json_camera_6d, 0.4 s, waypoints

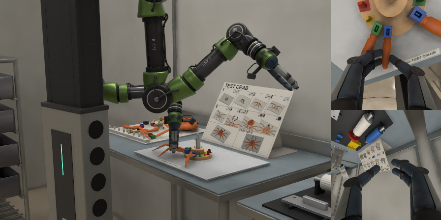R 409 -82 1526, 72 69 7, 2 -12 99, 25, tips 0 -21 145, 12 20 147, -12 21 147. L 34 154 1928, -3 97 24, 0 24 -97, 10, tips 0 14 145, 12 -14 147, -12 -13 146. Base. Camera 1436, -2 -98 -18
{"right": {"position": [0.409, -0.082, 1.526], "rotation": [-0.693, 0.715, 0.098, 0.017, -0.120, 0.993], "gripper": 0.025, "thumb": [0.000, -0.021, 0.145], "index": [0.012, 0.020, 0.147], "middle": [-0.012, 0.021, 0.147]}, "left": {"position": [0.034, 0.154, 1.928], "rotation": [1.000, 0.027, 0.008, 0.002, 0.243, -0.970], "gripper": 0.010, "thumb": [0.000, 0.014, 0.145], "index": [0.012, -0.014, 0.147], "middle": [-0.012, -0.013, 0.146]}, "base": [0.000, 0.000, 0.000]}

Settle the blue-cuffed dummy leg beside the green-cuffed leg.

{"right": {"position": [0.409, -0.082, 1.526], "rotation": [-0.692, 0.715, 0.098, 0.017, -0.119, 0.993], "gripper": 0.025, "thumb": [0.000, -0.021, 0.145], "index": [0.012, 0.021, 0.147], "middle": [-0.012, 0.021, 0.147]}, "left": {"position": [0.034, 0.155, 1.927], "rotation": [1.000, 0.028, 0.004, -0.003, 0.244, -0.970], "gripper": 0.020, "thumb": [0.000, 0.018, 0.145], "index": [0.012, -0.019, 0.147], "middle": [-0.012, -0.018, 0.147]}, "base": [0.000, 0.000, 0.000]}
